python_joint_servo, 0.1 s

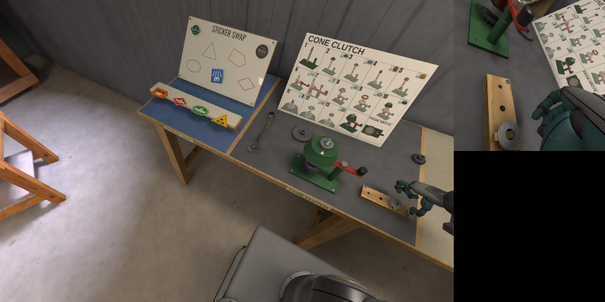R joints 82 42 56 103 3 43 -83, 451 -164 870, 0 -1 -100, 71 70 -1, 29, tips 13 11 90, 13 67 92, 5 37 63. Torso joints 500. Base. Camera 0 194 1460, 48 28 -83, 50 -87 0
arm.servo_j([1.428, 0.736, 0.985, 1.804, 0.053, 0.753, -1.444])
arm.gripper.move(0.029)
arm.move_thumb(0.013, 0.011, 0.090)
arm.move_index(0.013, 0.067, 0.092)
arm.move_middle(0.005, 0.037, 0.063)
torso.move(0.500)
base.move(0.000, 0.000, 0.000)

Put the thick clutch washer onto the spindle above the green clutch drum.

arm.servo_j([1.423, 0.776, 0.967, 1.848, 0.042, 0.681, -1.469])
arm.move_thumb(0.013, 0.011, 0.091)
arm.move_middle(0.005, 0.037, 0.062)
